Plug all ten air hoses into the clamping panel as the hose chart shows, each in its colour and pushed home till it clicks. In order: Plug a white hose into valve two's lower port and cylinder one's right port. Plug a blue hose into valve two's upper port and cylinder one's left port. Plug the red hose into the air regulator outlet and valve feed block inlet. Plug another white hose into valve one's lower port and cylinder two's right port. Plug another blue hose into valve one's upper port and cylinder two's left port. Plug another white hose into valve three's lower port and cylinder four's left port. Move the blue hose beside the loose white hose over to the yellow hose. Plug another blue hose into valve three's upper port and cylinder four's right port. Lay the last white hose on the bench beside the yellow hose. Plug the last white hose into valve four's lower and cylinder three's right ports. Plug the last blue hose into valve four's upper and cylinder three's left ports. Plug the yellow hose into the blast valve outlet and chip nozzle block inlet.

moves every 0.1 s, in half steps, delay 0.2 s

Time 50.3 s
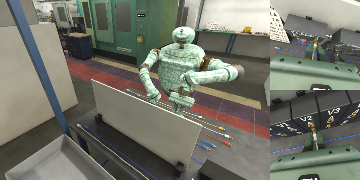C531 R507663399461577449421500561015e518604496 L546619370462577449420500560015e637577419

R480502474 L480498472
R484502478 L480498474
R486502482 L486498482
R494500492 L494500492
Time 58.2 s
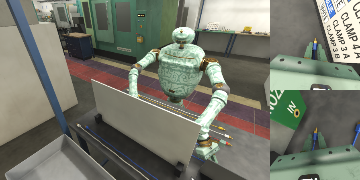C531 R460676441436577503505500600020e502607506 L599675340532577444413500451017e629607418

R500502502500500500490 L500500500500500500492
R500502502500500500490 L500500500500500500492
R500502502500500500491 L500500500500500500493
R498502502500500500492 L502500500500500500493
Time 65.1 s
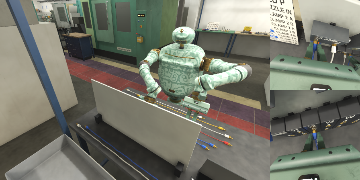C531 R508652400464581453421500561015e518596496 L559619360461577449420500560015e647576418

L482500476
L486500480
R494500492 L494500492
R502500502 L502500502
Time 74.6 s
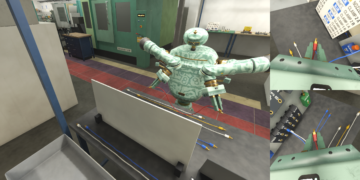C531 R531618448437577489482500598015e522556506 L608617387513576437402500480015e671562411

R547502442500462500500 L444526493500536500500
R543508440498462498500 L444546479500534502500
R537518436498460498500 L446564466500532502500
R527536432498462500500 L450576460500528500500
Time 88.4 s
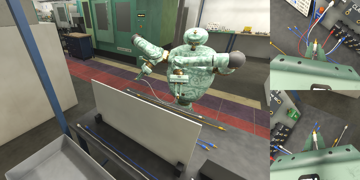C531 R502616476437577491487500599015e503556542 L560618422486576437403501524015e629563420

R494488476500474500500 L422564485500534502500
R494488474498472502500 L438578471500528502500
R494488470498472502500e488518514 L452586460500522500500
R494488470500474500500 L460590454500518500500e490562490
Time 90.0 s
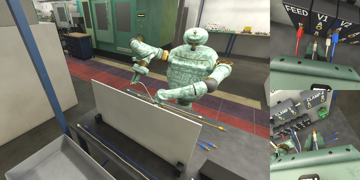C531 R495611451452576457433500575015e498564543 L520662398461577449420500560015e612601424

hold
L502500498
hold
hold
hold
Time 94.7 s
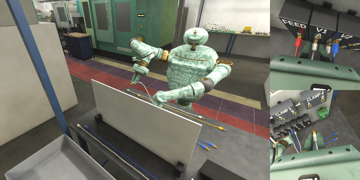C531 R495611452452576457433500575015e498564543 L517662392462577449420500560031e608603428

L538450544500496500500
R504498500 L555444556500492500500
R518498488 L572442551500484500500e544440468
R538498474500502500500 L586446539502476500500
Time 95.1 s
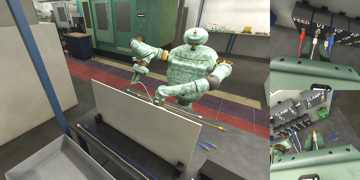C531 R495611451452576457433500575015e498564543 L524652401462576447419500558031e615592421

R560498459 L596454521502468500500
R574496449500502500500 L604460507502464498500
R579496443500502500500 L606466497502462498500
R581496439500502500500 L604470491500460498500
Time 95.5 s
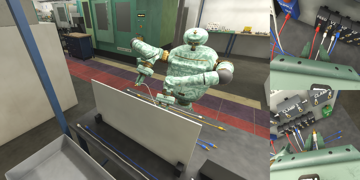C531 R506611443451577458435500576015e503560531 L544641406474576441408500540031e625580416

R581500433 L602472487500458498500
R575502429 L602474485500458498500
R559510421498492500500 L602474483500460500500
R541518416498486500500 L600474483502460500500e554478488
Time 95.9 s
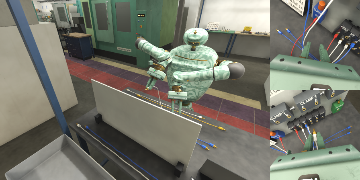C531 R523611428451577459436500577015e515558512 L566635403492576436401500512031e635571413

R511528412498478500500 L594478485502462498500e550484490
R483534412498474500500 L586480485500466498500
R467532422498476498500 L568484489500472498500
R465522436498482500500 L548486494500480498500
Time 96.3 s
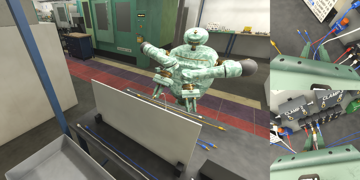C531 R527617409457577453426500567015e521566500 L586631399509577436401500485031e647566411

R470510452 L528492498500488498500
R474502468498496500500
R484500484 L502498500500498500500
hold
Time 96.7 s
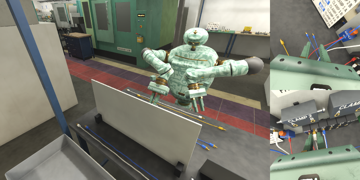C531 R520620398461577449421500561015e523573495 L593629398516577438403500475031e650565411

hold
hold
R492496496
R486494490
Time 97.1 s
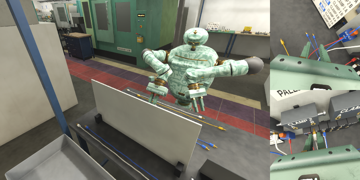C531 R520620397462577448420501560015e523574495 L593629398516577438403500475031e650565411

R490496488
R494498490
R494498492
R494498492
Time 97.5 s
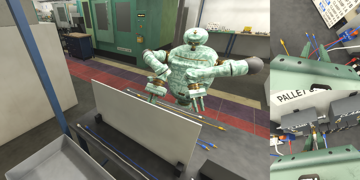C531 R517620395462577449420500560015e524574494 L593629398516577438403500475031e650565411

R494500490
R492500488
R492498492
hold
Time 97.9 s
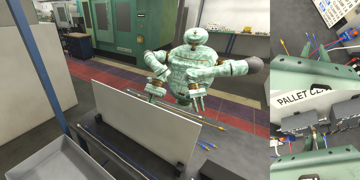C531 R516620393462577449420501560015e526576492 L593629398516576438403500475031e650565411

hold
hold
R492498490
R486498484
R484498480
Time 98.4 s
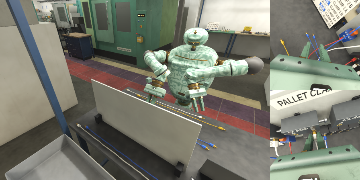C531 R516620393462577449420501560015e527576491 L593629398516576438403500475031e650565411

R482498478
R484498482
R486498484
R492498494
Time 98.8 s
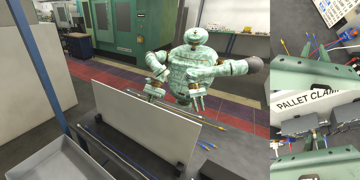C531 R515620391463578450420500561015e529577490 L593628398516576437403500475031e650565411

R500498502
R502498504
hold
hold
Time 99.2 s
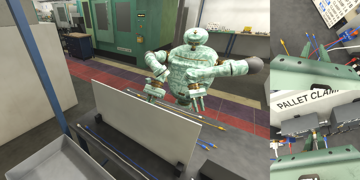C531 R515620391462577449420500560015e527576491 L593629397516577438403500475031e650565411

hold
R502498504500500500516
hold
hold
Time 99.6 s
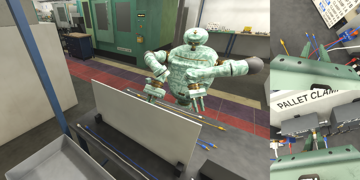C531 R515620391461577449420500560017e526576491 L593629398516577438403500475031e650565411

R500498500
hold
hold
hold
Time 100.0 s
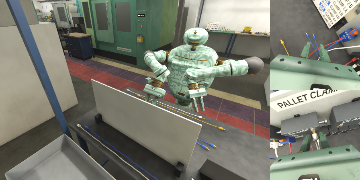C531 R515620392461577449420500560031e526576491 L593629398516577438403500475031e650565411

R510482514 L504500498500502500500
R520466530500502500500 L508504492500504500500
R532466554500504500500 L512504488500506500500
R545474576500508500500e468458542 L514504488500508500500
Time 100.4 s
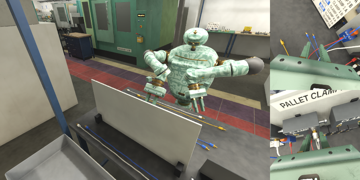C531 R517616395461577449421501561031e525573494 L593629397515577438403500477031e652565411

R541482594502514500500 L518506484500510500500
R533486602502520500500 L520508480500510500500
R519490606502526500500 L522510478500512500500
R505490608502530500500 L522510476500512500500
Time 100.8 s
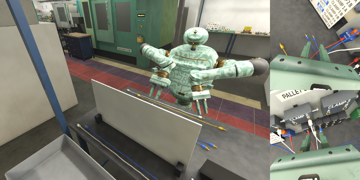C531 R526612413456576452427501568031e519563504 L597631393511577437401500483031e658566409

R491494608502534500500 L520514472500512500500
R481498606502536500500 L516518470500510500500
R467506600502538500500 L512520468500506500500
R453514594502538498500 L508524468
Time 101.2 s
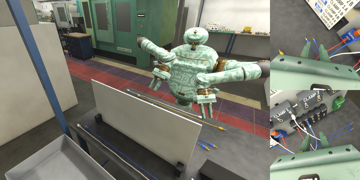C531 R525611436446576463445501583031e515555514 L601634386506577436400500492031e666569408

R441522587502540498500e472504542 L502526470
R431528581502540500500e470512540 L496526472
R425534573502538500500 L494528472498496500500
R421536567502538500500 L494530474498494500500
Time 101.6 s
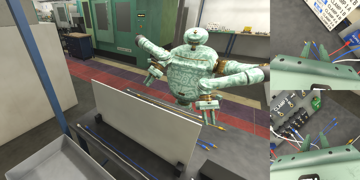C531 R513615455439577480470501595031e509555524 L601640379505577436400501493031e667574406

R419538563502536500500 L494532478500494502500
R417540557502536500500 L496534480500494502503
R416542551500536500500 L498536484500492500500
R416544547500536500500 L500536488500492500500
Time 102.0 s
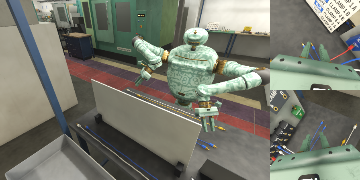C531 R498622467436577495493501600031e505558531 L600646375508577436401500488031e664577405

R414548543500536502500 L500534492498492500500
R418550535500538502500 L502534494498492500503
R424556517500538500500 L504532496500492500500
R432564499500536500500 L504530498500494500500
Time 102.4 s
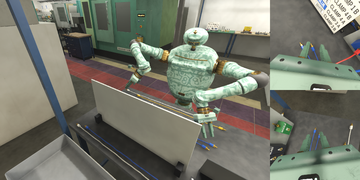C531 R477634478438577515524500597031e499566535 L600655372512576437402500481037e660583404

R446576484500536500500 L504526498500494500500
R460584480500534500500 L502522500
R476586486498528500500 L502518500500496500500
R488580496498520500500e502570468 L502514500500496500503
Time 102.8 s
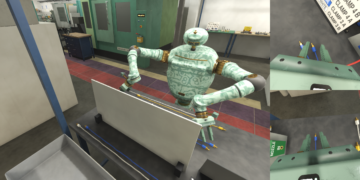C531 R466648477444577531548499588031e498575527 L600661371515576437403500477037e658586404

R494562502498514500500e502552480 L502512502500496500500
R498544502498508500500e502536486 L502510502
R500522500500504502500e504516492 L502504500
R502508500
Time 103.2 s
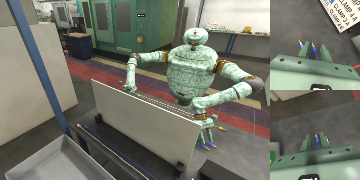C531 R462664476449577539561500580031e499590519 L600665371517576438403501474040e656589404

hold
hold
R504518498498498500500 L494520500500500500494
R506538496 L488540500
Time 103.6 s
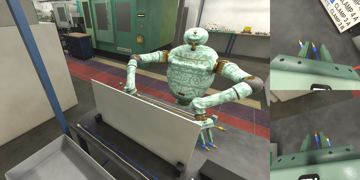C531 R462666476449576540561500579031e500591518 L601665371517576438403501474040e656589404

R504542498500498500500 L490542502e488536500
R502534500 L498532502e496528500
R502522500 L502522500
R502512500 L500512500
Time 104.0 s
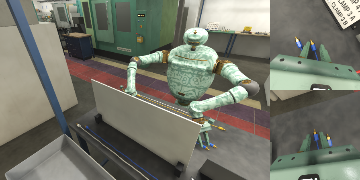C531 R463674475448576539560500580031e500596516 L599673371517577438403501474034e653595404

R502508502 L500508502
hold
hold
hold
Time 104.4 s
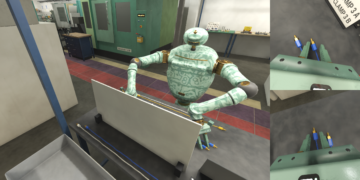C531 R463676475448576538560501580031e501597516 L599675371517576438403500474034e653596404

L502502502500500500485
hold
hold
hold
R500502500500500498469 L502500500502500500490
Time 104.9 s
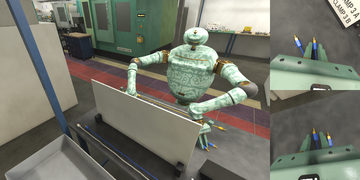C531 R463676475448576538560501580031e501597516 L599675371517576437403500474019e653596404

L502500500502500500490
L500502500500500500492
L498502500500500500492
L498502500500500500493
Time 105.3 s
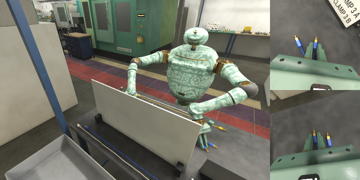C531 R463676476449577538560500580015e501598516 L599675371517577438403500474015e653596404

hold
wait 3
R498500500500500500510
R498500500500500500505
hold
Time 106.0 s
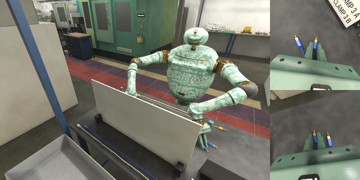C531 R463676475449577539560500580015e501598516 L599675371517576438403500474015e653596404

hold
R502500498 L500502500
R506502496
R508502496
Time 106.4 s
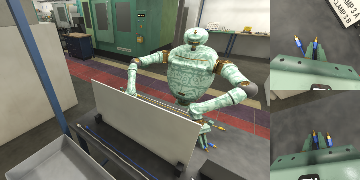C531 R463676475449577539560500580020e501598516 L599675371517576438403500474015e653596404

R506502496
R504502496498500500480
hold
hold
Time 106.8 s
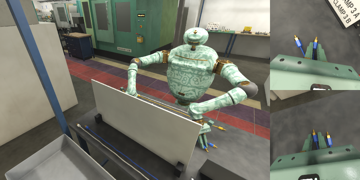C531 R464676475448576539560500580016e501598515 L599675371517576438403500474015e653596404

hold
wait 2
R504480502 L500490502
R510456504 L500478504
R522432514500498500500 L500464506
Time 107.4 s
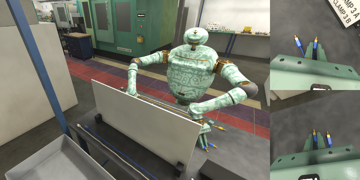C531 R464675475449577538560500580015e501596516 L599675371517576438403500474015e653596404

R538426526502492500500 L502454510
R556442543502488500500 L506450520500498500500
R571464559502484500500 L508450530
R579474565502482500500e485466556 L514462544500496500500
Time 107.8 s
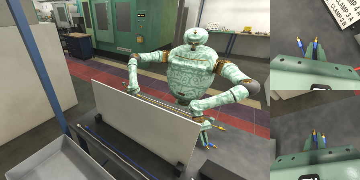C531 R471662478447577535556501583015e498584524 L599667373517576438403500474015e655590404

R581474565502480500500e488472550 L521474556500494500500
R581468557502478500500 L523482560500492500500
R580458547502476500500 L525484560500492498500
R578444525502472500500 L525486560500492498500
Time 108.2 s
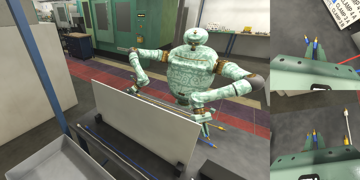C531 R488656491442577527543501590015e496576535 L603659383518576438404500471015e657584404

R574432501502470500500 L525486562500492500500
R564424479502470500500 L523486562502494500500
R554420462502468500500 L523484560502494500500
R548424448502466500500 L521476558500494500500
